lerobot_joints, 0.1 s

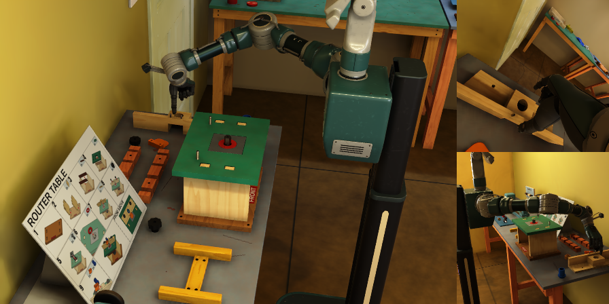R joints 96 42 -118 70 71 -89 125, 620 -376 100, 1 0 -100, -5 -100 0, 60, tips 15 -4 124, 15 98 125, 6 44 75, -10 40 66, -21 39 59. Torso joints 686. Base. Camera 169 1534 1172, 11 -83 -55, -99 -16 3
{"j1.pos": 96.1, "j2.pos": 41.8, "j3.pos": -117.8, "j4.pos": 70.4, "j5.pos": 70.6, "j6.pos": -88.7, "j7.pos": 124.5, "grip.pos": 63, "thumb_x.pos": 15.0, "thumb_y.pos": -4.3, "thumb_z.pos": 124.1, "index_x.pos": 15.3, "index_y.pos": 97.8, "index_z.pos": 125.2, "middle_x.pos": 6.3, "middle_y.pos": 43.7, "middle_z.pos": 74.7, "ring_x.pos": -9.8, "ring_y.pos": 40.2, "ring_z.pos": 66.3, "little_x.pos": -20.9, "little_y.pos": 39.3, "little_z.pos": 59.3, "t1.pos": 686.2, "forward.pos": 0.0, "left.pos": 0.0, "turn_left.pos": 0.0}

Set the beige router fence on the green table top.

{"j1.pos": 95.5, "j2.pos": 41.6, "j3.pos": -117.8, "j4.pos": 70.1, "j5.pos": 70.3, "j6.pos": -88.2, "j7.pos": 124.7, "grip.pos": 63, "thumb_x.pos": 15.0, "thumb_y.pos": -4.3, "thumb_z.pos": 124.1, "index_x.pos": 15.3, "index_y.pos": 98.5, "index_z.pos": 125.5, "middle_x.pos": 6.3, "middle_y.pos": 43.7, "middle_z.pos": 74.8, "ring_x.pos": -9.9, "ring_y.pos": 40.3, "ring_z.pos": 66.6, "little_x.pos": -21.5, "little_y.pos": 39.2, "little_z.pos": 58.9, "t1.pos": 686.1, "forward.pos": 0.0, "left.pos": -0.1, "turn_left.pos": 0.0}
